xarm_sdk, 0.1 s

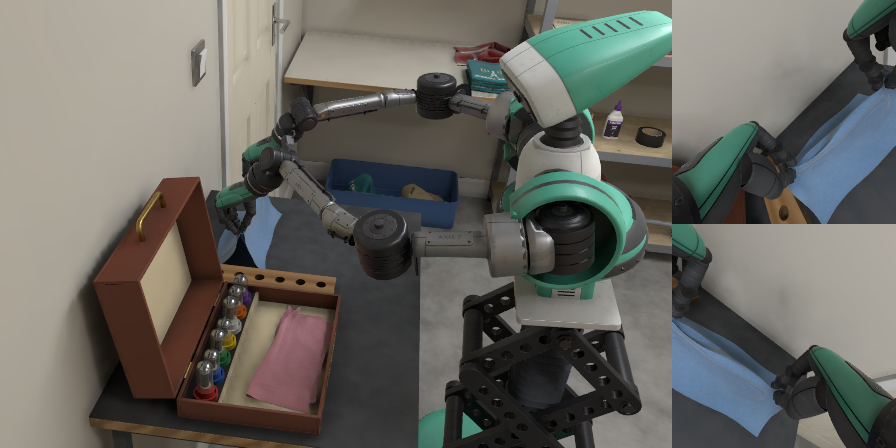R 684 -216 90, -2 -1 -100, 100 8 -2, 0, tips 16 38 123, 26 48 125, 6 49 124, -10 43 56, -22 42 51. L 679 -24 90, 0 -1 -100, -99 12 0, 0, tips 17 -35 123, 25 -47 125, 7 -45 124, -10 -43 56, -22 -42 51. Base. Camera 273 1226 931, 12 -84 -53, -98 -19 6
right.set_servo_cartesian([683.6, -216.4, 89.9, -179.0, 0.6, 94.4])
right.set_gripper_position(0)
right.move_thumb(16.4, 38.3, 123.4)
right.move_index(25.7, 47.7, 124.8)
right.move_middle(6.4, 48.8, 123.9)
right.move_ring(-10.4, 43.2, 56.1)
right.move_little(-22.0, 41.9, 51.1)
left.set_servo_cartesian([679.3, -24.0, 89.7, 179.9, -0.4, -96.9])
left.set_gripper_position(0)
left.move_thumb(17.4, -34.7, 123.2)
left.move_index(24.7, -47.1, 124.7)
left.move_middle(7.1, -45.2, 124.0)
left.move_ring(-10.0, -43.0, 56.0)
left.move_little(-21.8, -41.7, 51.1)
base.move(0.0, 0.0, 0.0)

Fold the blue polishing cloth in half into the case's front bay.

right.set_servo_cartesian([673.2, -214.7, 118.7, -179.1, 0.6, 94.4])
right.move_thumb(17.1, 57.1, 116.1)
right.move_index(20.2, 36.8, 120.6)
right.move_middle(5.2, 42.5, 119.7)
right.move_ring(-10.6, 43.5, 56.0)
right.move_little(-21.4, 41.1, 51.3)
left.set_servo_cartesian([667.4, -22.8, 117.5, 180.0, -0.4, -96.9])
left.move_thumb(17.4, -50.7, 117.3)
left.move_index(20.1, -36.9, 120.0)
left.move_middle(5.2, -38.3, 119.9)
left.move_ring(-10.1, -43.3, 55.8)
left.move_little(-21.4, -41.7, 51.1)
base.move(-0.1, 0.0, 0.0)
